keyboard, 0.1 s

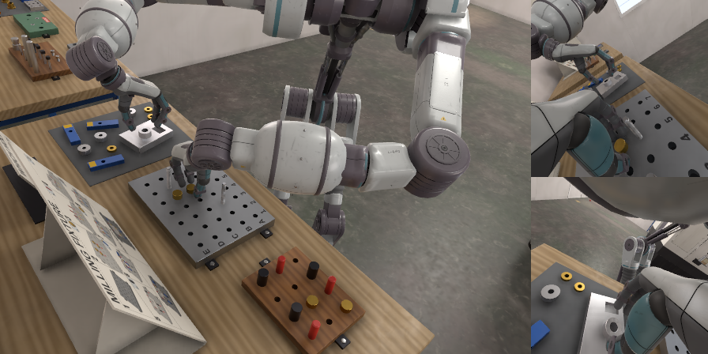R -268 687 1005, 1 100 1, 84 -2 54, 48, tips 21 24 153, 34 92 155, 9 92 154. L -103 711 783, -1 100 5, 64 4 -77, 31, tips 21 -33 153, 34 -83 154, 9 -84 154. Camera 755, 7 64 76, 99 -12 0

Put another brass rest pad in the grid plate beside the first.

L> d2 r12 s1 q1 z6
